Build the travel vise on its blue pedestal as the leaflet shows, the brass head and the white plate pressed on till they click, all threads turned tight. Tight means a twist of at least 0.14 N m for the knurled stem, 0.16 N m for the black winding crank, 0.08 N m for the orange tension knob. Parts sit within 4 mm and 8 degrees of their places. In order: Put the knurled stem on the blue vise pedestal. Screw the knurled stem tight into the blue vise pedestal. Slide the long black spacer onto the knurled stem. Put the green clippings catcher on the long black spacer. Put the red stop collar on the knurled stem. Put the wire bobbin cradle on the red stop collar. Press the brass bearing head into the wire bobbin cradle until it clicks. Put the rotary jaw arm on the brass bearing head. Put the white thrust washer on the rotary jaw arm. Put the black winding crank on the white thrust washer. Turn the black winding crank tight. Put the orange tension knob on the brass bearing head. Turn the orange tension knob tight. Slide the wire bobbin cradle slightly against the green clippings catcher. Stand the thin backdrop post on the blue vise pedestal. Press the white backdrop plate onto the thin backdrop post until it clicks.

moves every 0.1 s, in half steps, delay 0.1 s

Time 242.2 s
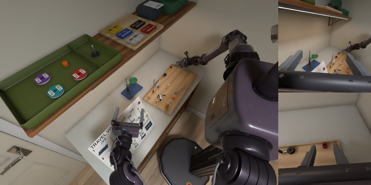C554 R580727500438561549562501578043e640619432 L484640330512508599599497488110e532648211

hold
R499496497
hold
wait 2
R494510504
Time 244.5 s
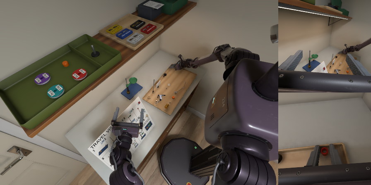C554 R571741507439562549563500578018e631639427 L484640330512508599599497488110e532648211

hold
hold
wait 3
R501478498
R496458494
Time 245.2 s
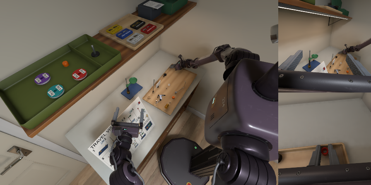C554 R572741507439562550563499578017e631639427 L484640330512508599599497488110e532648211

R473446477500496500500
R446446458500492500500
R428450445500490500500
R420456438499490502500
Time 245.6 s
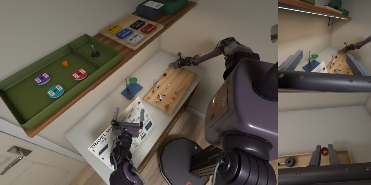C554 R565731503438562548561499579017e635628431 L484640330512508599599497488110e532648211

R416456436499488502500
R418456437500488500500
R420458438500490500500
R420458438500490500500
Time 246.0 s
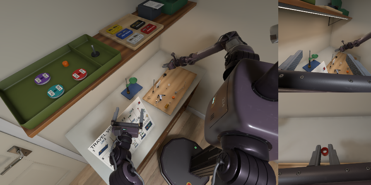C554 R547722489434562543554500584017e635621433 L484640330512508599599497488110e532648211

R419458435500488500500
R417456434500488500500
R418458437500488500500
R418458437500488500500
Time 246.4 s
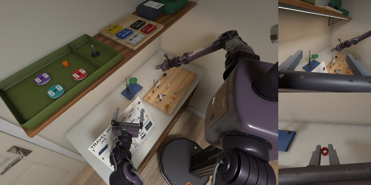C554 R529713475431562537547499588017e633621433 L484640330512508599599497488110e532648211

R418458437499490502500
R419458435499490502500
R421458436500488500500
R421458436500488500500
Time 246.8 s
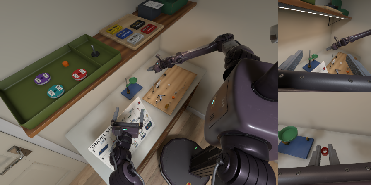C554 R510704461428562531539500592017e628626433 L484640330512508599599497488110e532648211

R420458438500490500500
R418458437500490500500
R418458437500490500500
R421458436500490500500
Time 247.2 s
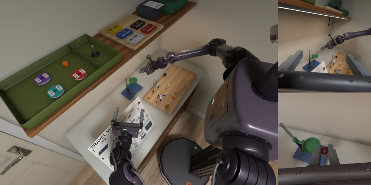C554 R491695447425562525531500595017e618634432 L484640330512508599599497488110e533648211

R424458439500490500500
R426460440500490500500
R427460441500490500500
R434464446500490500500
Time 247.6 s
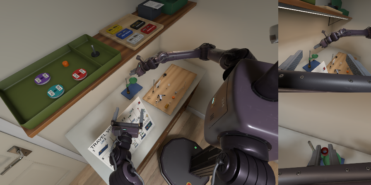C554 R473687434424562519524500597017e604639430 L484640330512508599599497488110e533648211

R461478468
R491492490
hold
hold
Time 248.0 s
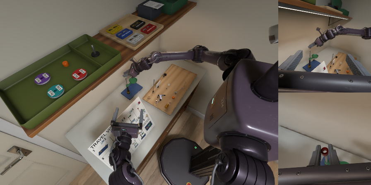C554 R464682426423562516520499598017e594641427 L483641330512508599599497488110e533648211

hold
hold
R500500500
R502500501
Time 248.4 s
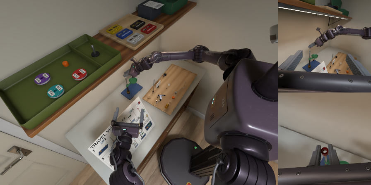C554 R464682427423562516520500598017e595641427 L484640330512508599599497488110e533648211

R504500502
hold
hold
hold
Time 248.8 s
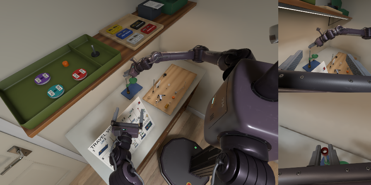C554 R464682427423562516520500598017e595641427 L484640330512508599599497488110e533648211

R503510499499498497500
R501522498498496495500
R501522498498498495500
R503518499
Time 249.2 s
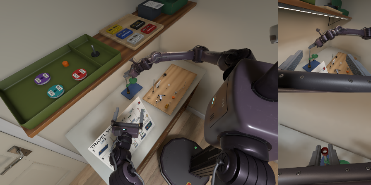C554 R464685427424564514518500598017e594641427 L484640330512508599599497488110e533648211

R503518499
R503514499
R503508499
R504504500
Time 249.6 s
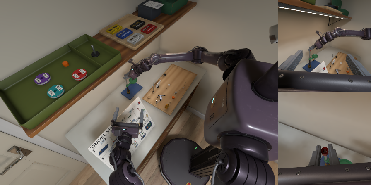C554 R464689427425565513518500598017e593642426 L484640330512508599599497488110e533648211

hold
hold
R504514502
R504532502
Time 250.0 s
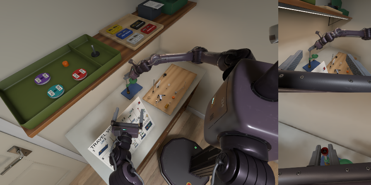C554 R464690427425565513518500598017e593642426 L483640330512508599599497488110e533648211

R504552500
R504562500
R504558502
R504544500
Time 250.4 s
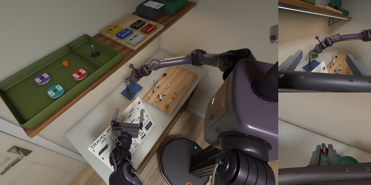C554 R464702427425565513518500598017e593645424 L483640330512508599599497488110e533648211

R504532500
R504522502500500500525
R504510500
hold
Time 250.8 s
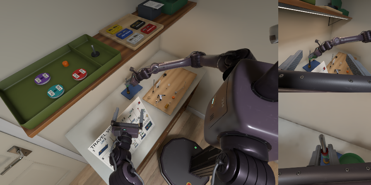C554 R464709427425565513518500598017e592647422 L483640330512508599599497488110e533648211

hold
hold
hold
hold
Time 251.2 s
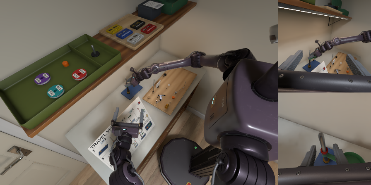C554 R464709427425565513518500598042e592647422 L484640330512508599599497488110e533648211

hold
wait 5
R517484496
R533468494
R549454493
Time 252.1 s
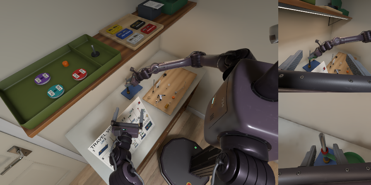C554 R465707427425565514518500598042e593647423 L483640330512508599599497488110e533648211

R559446490
R560444491498502499500
R559452495498504499500
R569464497497506501500e558474516
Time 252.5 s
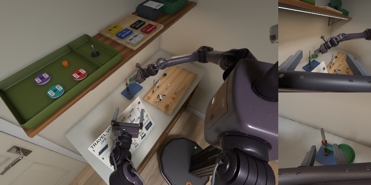C554 R477696425425565514519501598042e605641429 L484640330512508599599497488110e533648211

R582476496497506501500
R596484493498504499500
R605492495498504499500
R606496495496504498500
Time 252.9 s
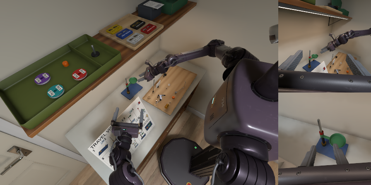C554 R495691424426565516523502597042e621632433 L483640330512508599599497488110e533648211

R607500494496504498500
R605500493497504501500
R605500495497506501500
R605500495
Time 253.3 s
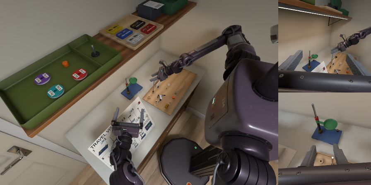C554 R518690423427566517526504596042e635610435 L484640330512508599599497488110e532648211

R605500495498504499500
R605502493498504499500
R605502493498504499500
R605508495499504502500
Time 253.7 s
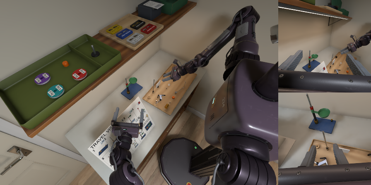C554 R542690422428566518529506595042e638587432 L484640330512508599599497488110e532648211

R602518496499506502500
R595538497
R582560496498504499500
R564580497498504499500
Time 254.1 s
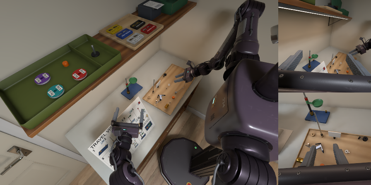C554 R564694421428566520533507594042e636581431 L484640330512508599599497488110e532648211

R547592496
R536596496500502500500
R530590495
R523570497498502499500
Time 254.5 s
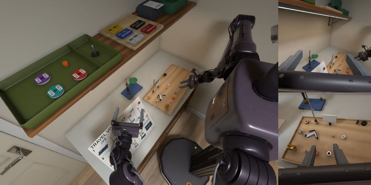C554 R575714421428567521535508593042e639600434 L484640330512508599599497488110e532648211

R517548496
R508524497
hold
R501500498
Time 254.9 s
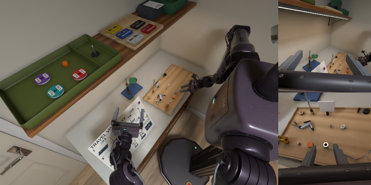C554 R579726421429567521536509593042e640611433 L484640330512508599599497488110e532648211

hold
R500500500
R495512502501502498500
R485526504
R478538506499502497500
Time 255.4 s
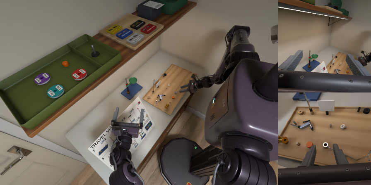C554 R578727421429567522536508593042e640612432 L484640330512508599599497488110e532648211

R475546507497502497500
R477540508
R481530505
R483524504
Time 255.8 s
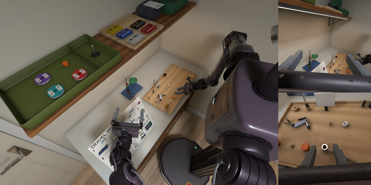C554 R573737423431569522537509592042e640620431 L484640330512508599599497488110e532648211

R488518503
R494510499
hold
hold
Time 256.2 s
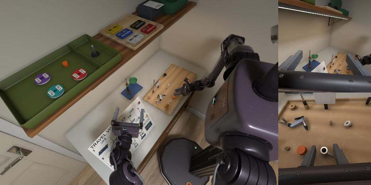C554 R570741424431569522537509592042e639625430 L484640330512508599599497488110e532648211

R501498498500500500460
R501498498500500500460
R503498499500500500460
hold
R501498498500500500469
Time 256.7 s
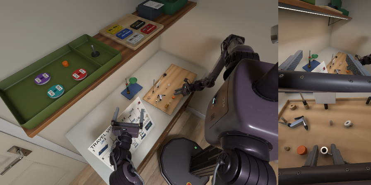C554 R570741424431569521537509592024e639625430 L484640330512508599599497488110e532648211

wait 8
R501500498
hold
hold
R502482496
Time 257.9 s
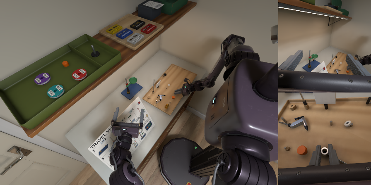C554 R569741424431569522538509592017e639625430 L484640330512508599599497488110e532648211

R499460497
R487434501500502500500
R474416500502504501500
R461406499503506499500
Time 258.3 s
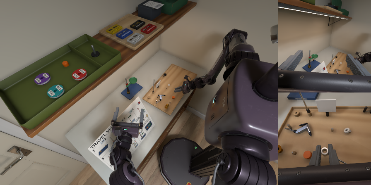C554 R567730424431569522539509592017e640617432 L484640330512508599599497488110e532648211

R454402500502506501500
R454402500502506501500
R454404500502506501500
R452404499502506501500
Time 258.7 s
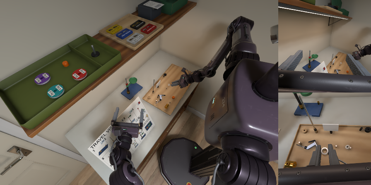C554 R557709424433569527543507590017e639601434 L484640330512508599599497488110e532648211

R450404500502506501500e509438489
R443412502500508500500e512456488
R432422501501508498500e509490493
R419442500502510496500
